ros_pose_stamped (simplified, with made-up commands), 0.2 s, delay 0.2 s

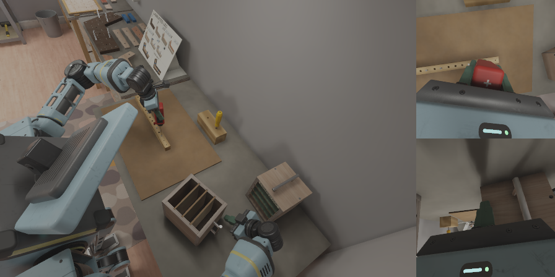R 597 -298 68, -20 67 -71, -96 -29 0, 0. L 552 222 213, 31 -11 -94, -35 -94 0, 42. Base. Camera 309 -428 944, 39 46 -79, 84 -53 11
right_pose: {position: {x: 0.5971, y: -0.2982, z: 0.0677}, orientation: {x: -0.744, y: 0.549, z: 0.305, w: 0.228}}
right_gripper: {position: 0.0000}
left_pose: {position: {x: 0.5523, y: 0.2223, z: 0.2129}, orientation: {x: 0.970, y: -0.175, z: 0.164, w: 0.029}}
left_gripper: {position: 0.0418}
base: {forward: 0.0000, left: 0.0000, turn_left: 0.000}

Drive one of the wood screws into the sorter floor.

right_pose: {position: {x: 0.5974, y: -0.2982, z: 0.0677}, orientation: {x: -0.744, y: 0.550, z: 0.305, w: 0.228}}
right_gripper: {position: 0.0004}
left_pose: {position: {x: 0.5519, y: 0.2240, z: 0.2138}, orientation: {x: 0.970, y: -0.176, z: 0.163, w: 0.030}}
left_gripper: {position: 0.0320}
